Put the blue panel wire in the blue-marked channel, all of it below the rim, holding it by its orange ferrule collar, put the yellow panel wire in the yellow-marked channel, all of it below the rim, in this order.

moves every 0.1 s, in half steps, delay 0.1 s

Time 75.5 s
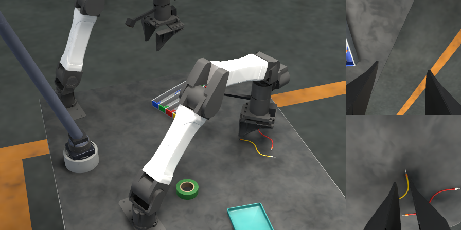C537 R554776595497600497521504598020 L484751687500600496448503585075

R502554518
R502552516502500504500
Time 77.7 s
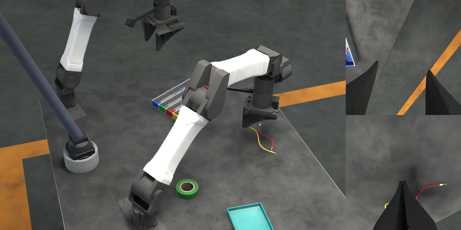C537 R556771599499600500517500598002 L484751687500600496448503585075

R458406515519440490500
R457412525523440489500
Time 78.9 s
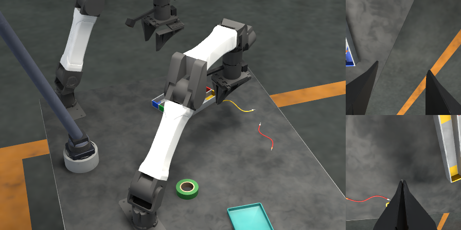C537 R537757611502599512443492582002 L484751687500600496448503585075

R457516541499438488500
R458522545500438486500
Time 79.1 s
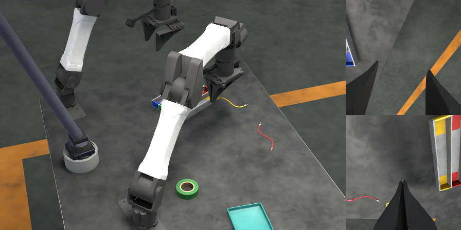C537 R533757613502599512433492574002 L483751687500600496448503585075

R460526550500438484500
R462528550502440484500
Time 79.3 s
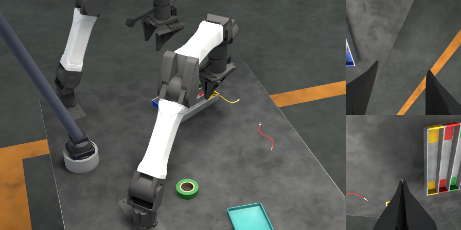C537 R528756616503599514421493561002 L483751687500600496448503585075

R466520550506442483500
R472512549510446481500
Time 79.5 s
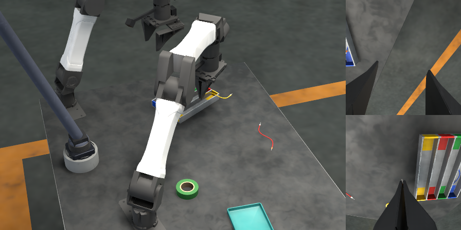C537 R524757619503599514413496550002 L483751687500600496448503585075

R479512544510450481500
R483518538508456483500
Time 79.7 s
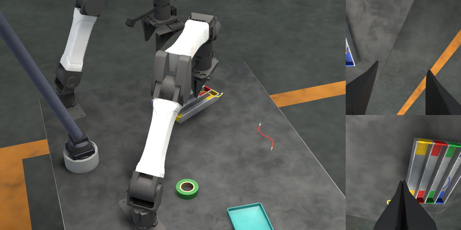C537 R520758621503599515408497538002 L483751687500600496448503585075

R486528531504464486500
R491534525501474488500
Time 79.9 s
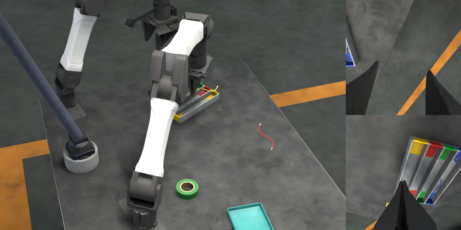C537 R518759624504598518404499528002 L483751687500600496448503585075

R497530522501482490500
hold
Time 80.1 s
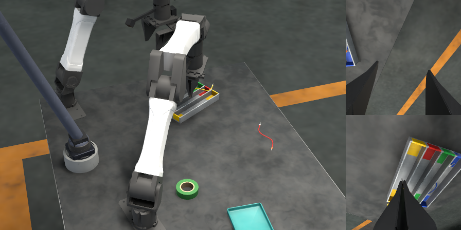C537 R517760625505598519402501521002 L483751687500600496448503585075

hold
hold
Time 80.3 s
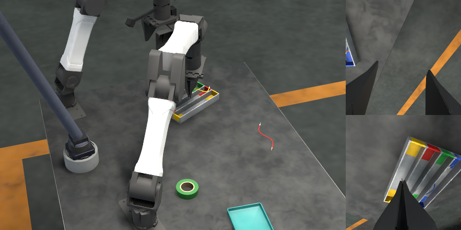C537 R516761626505598519402501519002 L483751687500600496448503585075

hold
hold
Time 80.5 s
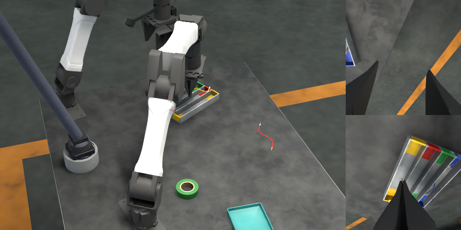C537 R516761627505598520402502518002 L483751687500600496448503585075

hold
hold
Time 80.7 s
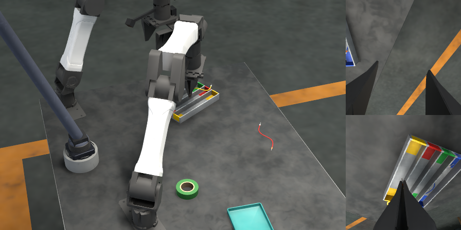C537 R516761627506598520402502518002 L483751687500600496448503585075

hold
hold
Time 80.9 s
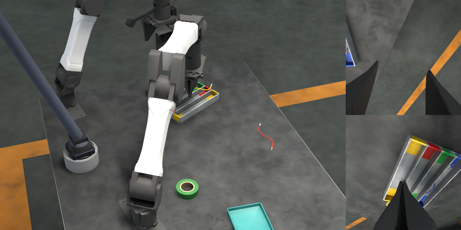C537 R516761627506598520402502518002 L483751687500600496448503585075

hold
hold
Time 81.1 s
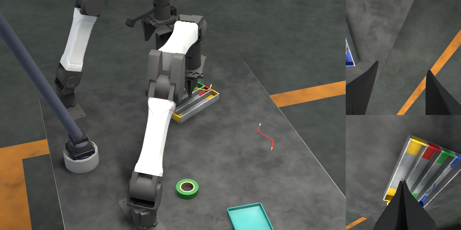C537 R516761627506598520402502518002 L483751687500600496448503585075

hold
hold
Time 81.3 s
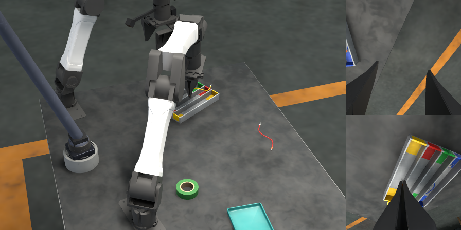C537 R516761627506598520402502518002 L483751687500600496448503585075

R499528508496504496500
R493534509496512496500
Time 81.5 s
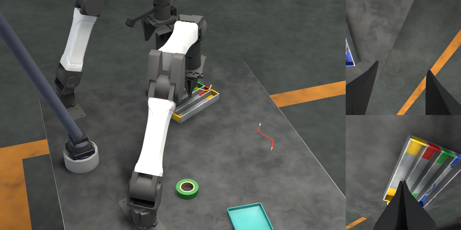C537 R516761627506598520402502518002 L483751687500600496448503585075

R489536511500514496500
R486538513502514496500
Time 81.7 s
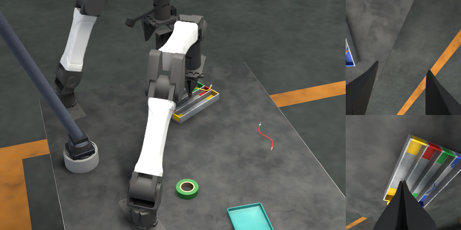C537 R516761627506598520402502518002 L483751687500600496448503585075

R486542513505510495500
R492534515
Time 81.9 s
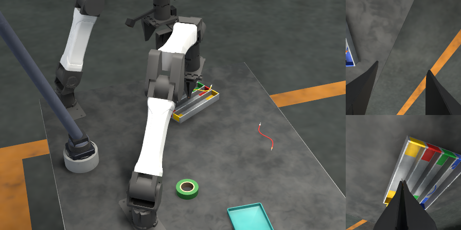C537 R515764627506598518402502522002 L483751687500600496448503585075

R494524519
R496512520
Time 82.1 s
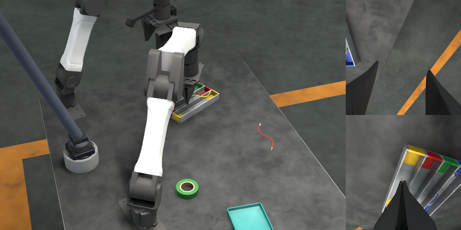C537 R514769626506599516403502523002 L483751687500600496448503585075

R499498522
hold
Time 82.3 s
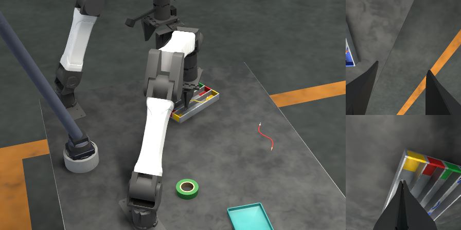C537 R513772626506599515403503523002 L483751687500600496448503585075

hold
hold
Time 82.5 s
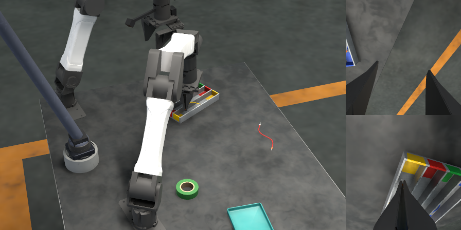C537 R513774626507599516403503523002 L483751687500600496448503585075

hold
R501474512
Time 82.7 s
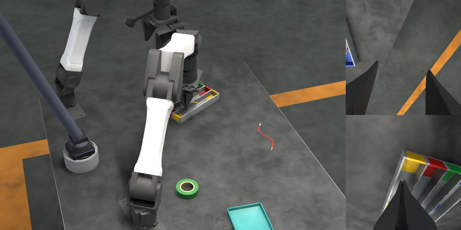C537 R513774627507598517403503524002 L483751687500600496448503585075

hold
hold
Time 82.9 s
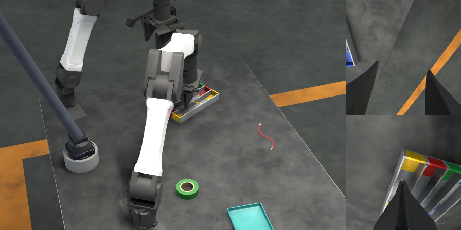C537 R513774627507598517403503524002 L483751687500600496448503585075

hold
R499492510507508495500
R499506510507516495500
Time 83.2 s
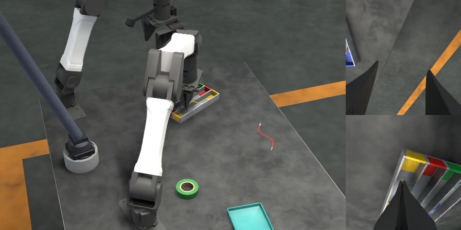C537 R513774627507598517403503524002 L483751687500600496448503585075

R499510510507524495500
R499508510509532495500
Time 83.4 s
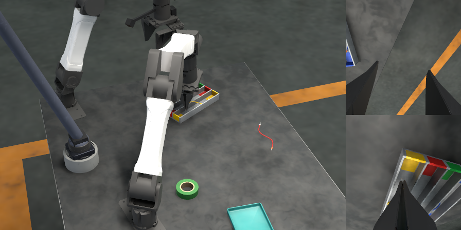C537 R513774627507598517403503525002 L483751687500600496448503585075

R498500514511538495500
R498494516513540493500
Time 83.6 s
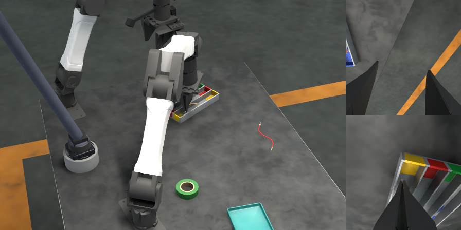C537 R513776627508598516405503531002 L483751687500600496448503585075

R500490516513538493500
R500488516513534493500
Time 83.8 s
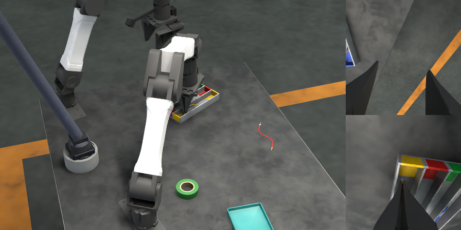C537 R513777627509598516408503538002 L483751687500600496448503585075

hold
hold
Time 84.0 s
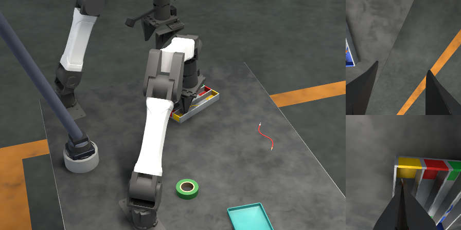C537 R513778627511598516411503545002 L483751687500600496448503585075

hold
hold
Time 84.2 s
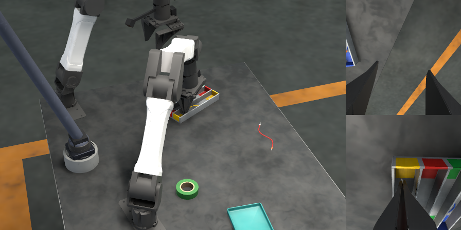C537 R513778628512598516413503549002 L483751687500600496448503585075

hold
R501478510509504493510
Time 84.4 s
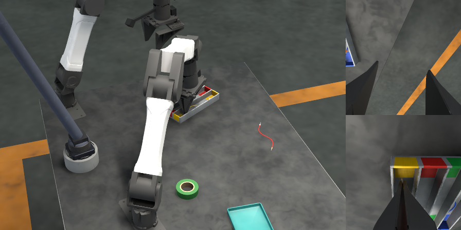C537 R513778628512598516414502550002 L483751687500600496448503585075

R501478510509502493506
R501476508
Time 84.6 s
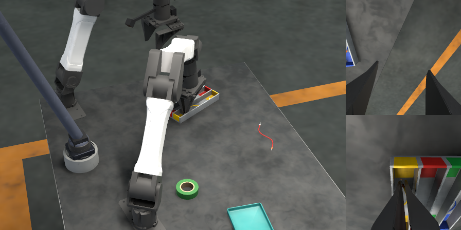C537 R513778628512598516414502551012 L483751687500600496448503585075

R502462504507502495500
R500444502502502496500
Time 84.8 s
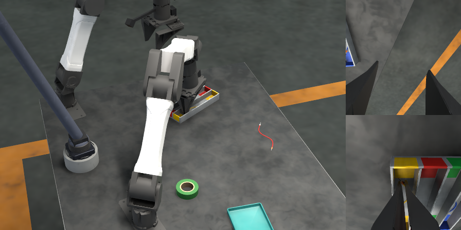C537 R513779628513598516414503551006 L483751687500600496448503585075

R500420498498502498500
R498396496496502498540
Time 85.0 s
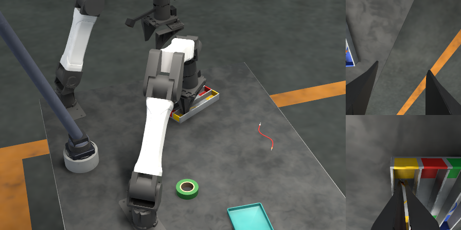C537 R513779628513598516414503551006 L483751687500600496447503585075

R497380492498502498540
R493382477496500500540
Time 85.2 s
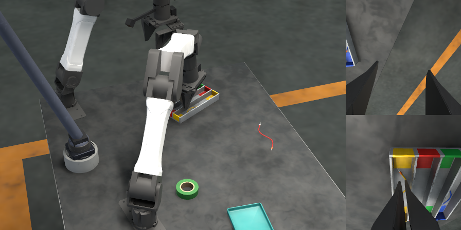C537 R513771630513597519414502551015 L483751687500600496447503585075

R490386465498500500538
R488392462502500500500
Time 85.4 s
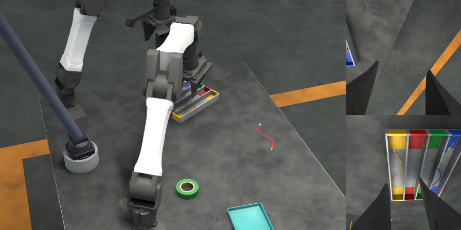C537 R514760631514596523414501551055 L483751687500600496447503585075

R488422464
R488446466
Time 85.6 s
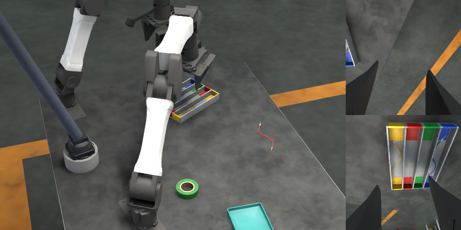C537 R514753631515596525414500551075 L483751687500600496447503585075

hold
hold
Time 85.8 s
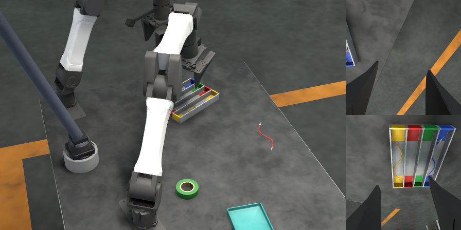C537 R513750629514596524414500551075 L483751687500600496447503585075

hold
R493472489
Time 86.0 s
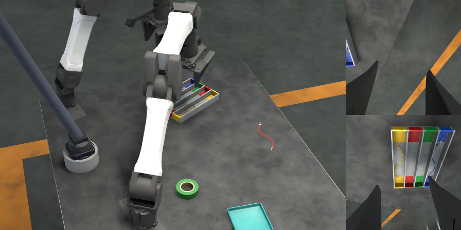C537 R513749628514596523414500551075 L483751687500600496447503585075

hold
hold
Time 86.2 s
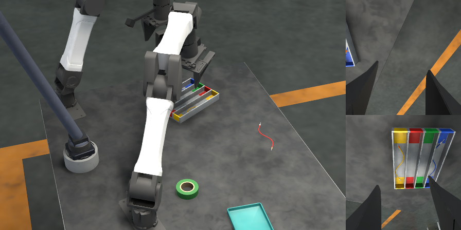C537 R513749628514596522414501551075 L483751687500600496447503585075

hold
hold
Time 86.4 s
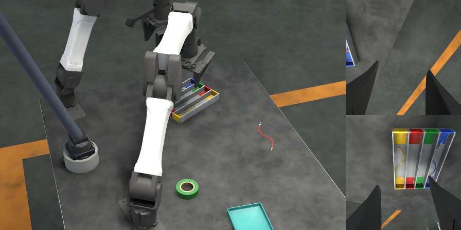C537 R513749627514597522414501551075 L483751687500600496447503585075

hold
hold
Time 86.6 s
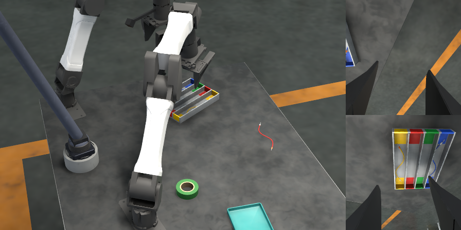C537 R513749627514597522414501551075 L483751687500600496447503585075

hold
hold
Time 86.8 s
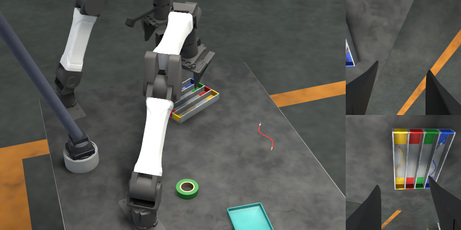C537 R513749627514597522414501551075 L483751687500600496447503585075

done
